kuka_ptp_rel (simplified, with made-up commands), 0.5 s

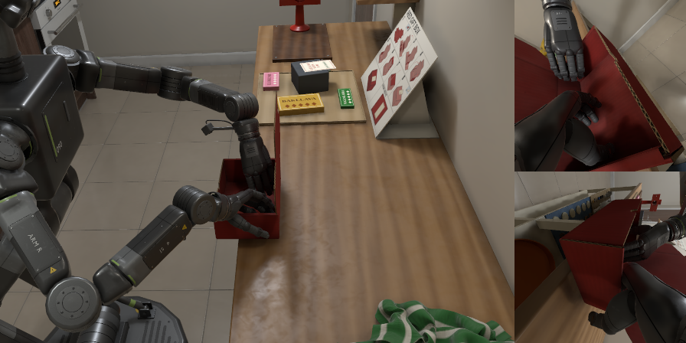R joints 41 40 -45 107 48 -50 -58, 549 -129 900, 75 -9 -66, 4 100 -8, 37, tips 13 21 125, 21 73 125, 4 73 125, -13 74 122, -28 76 109. L joints 66 27 -67 83 77 -64 -41, 535 52 882, 20 9 -98, -10 99 7, 58, tips 15 -15 124, 23 -100 124, 4 -75 126, -12 -76 122, -28 -78 109. Torso joints 300. Base. Camera 582 -1081 1746, -3 81 -58, 100 0 -5

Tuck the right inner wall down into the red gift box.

R: PTP_REL {A1 5.32, A2 -3.67, A3 -3.30, A4 -6.91, A5 -3.73, A6 -1.67, A7 -5.08}
R: GRIP(38.3)
R: SET_thumb({thumb_x 1.1, thumb_y 0.4, thumb_z 0.0})
R: SET_index({index_x 0.0, index_y 1.4, index_z -0.1})
L: PTP_REL {A1 2.62, A2 -4.73, A3 1.10, A4 -10.04, A5 2.22, A6 -1.15, A7 -5.62}
L: GRIP(45.8)
L: SET_thumb({thumb_x 0.8, thumb_y -1.1, thumb_z 1.0})
L: SET_index({index_x -1.4, index_y 18.4, index_z 1.4})
L: SET_middle({middle_x 0.0, middle_y -0.2, middle_z -0.7})
